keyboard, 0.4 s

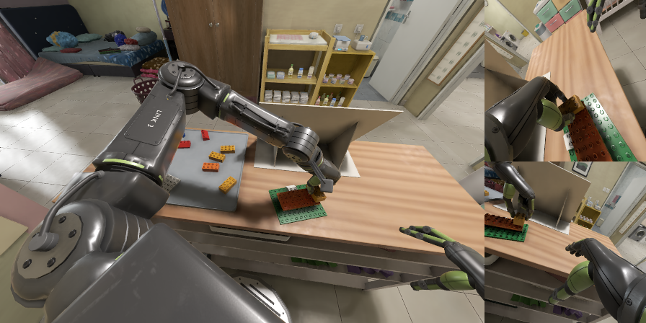R 404 438 97, -24 91 34, 24 -28 93, 96, tips 15 -12 123, 21 106 124, 4 106 125, -13 107 122, -28 104 102. L 237 438 286, 0 100 1, -98 0 -19, 14, tips 17 -27 124, 15 -67 125, 7 -45 63, -10 -43 56, -22 -42 51. Base. Head 33 47. Camera 510, 0 73 68, 100 0 0

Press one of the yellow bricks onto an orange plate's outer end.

L> f5 s1 x14 thumb -1 0 0
